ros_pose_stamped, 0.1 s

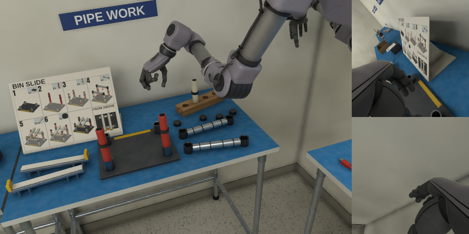R 606 -246 1099, -6 -20 -98, 86 -50 4, 96, tips 15 -12 123, 26 105 124, 5 106 125, -16 106 122, -40 102 103. L 494 477 1080, 0 0 -100, -20 -98 0, 43, tips 15 -18 124, 23 -76 126, 5 -76 125, -11 -40 66, -27 -38 59. Base. Camera -518 669 1558, 82 -21 -53, -30 -95 -9
right_pose: {position: {x: 0.6062, y: -0.2462, z: 1.0985}, orientation: {x: 0.864, y: 0.493, z: -0.076, w: 0.069}}
right_gripper: {position: 0.0960}
right_thumb: {thumb_x: 0.0150, thumb_y: -0.0121, thumb_z: 0.1231}
right_index: {index_x: 0.0259, index_y: 0.1054, index_z: 0.1244}
right_middle: {middle_x: 0.0050, middle_y: 0.1063, middle_z: 0.1253}
right_ring: {ring_x: -0.0161, ring_y: 0.1062, ring_z: 0.1217}
right_little: {little_x: -0.0397, little_y: 0.1020, little_z: 0.1032}
left_pose: {position: {x: 0.4941, y: 0.4775, z: 1.0798}, orientation: {x: -0.995, y: 0.101, z: 0.001, w: 0.001}}
left_gripper: {position: 0.0428}
left_thumb: {thumb_x: 0.0151, thumb_y: -0.0179, thumb_z: 0.1245}
left_index: {index_x: 0.0231, index_y: -0.0757, index_z: 0.1256}
left_middle: {middle_x: 0.0050, middle_y: -0.0757, middle_z: 0.1254}
left_ring: {ring_x: -0.0113, ring_y: -0.0401, ring_z: 0.0657}
left_little: {little_x: -0.0271, little_y: -0.0379, little_z: 0.0593}
base: {forward: 0.0000, left: 0.0000, turn_left: 0.000}

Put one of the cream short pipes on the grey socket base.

right_pose: {position: {x: 0.6062, y: -0.2459, z: 1.0985}, orientation: {x: 0.864, y: 0.493, z: -0.076, w: 0.069}}
left_pose: {position: {x: 0.5232, y: 0.4333, z: 1.0768}, orientation: {x: -0.991, y: 0.135, z: 0.001, w: 0.001}}
left_gripper: {position: 0.0431}
left_thumb: {thumb_x: 0.0150, thumb_y: -0.0180, thumb_z: 0.1245}
left_index: {index_x: 0.0230, index_y: -0.0755, index_z: 0.1256}
left_middle: {middle_x: 0.0050, middle_y: -0.0758, middle_z: 0.1254}
left_ring: {ring_x: -0.0115, ring_y: -0.0399, ring_z: 0.0656}
left_little: {little_x: -0.0271, little_y: -0.0379, little_z: 0.0594}
base: {forward: -0.0001, left: 0.0002, turn_left: 0.000}
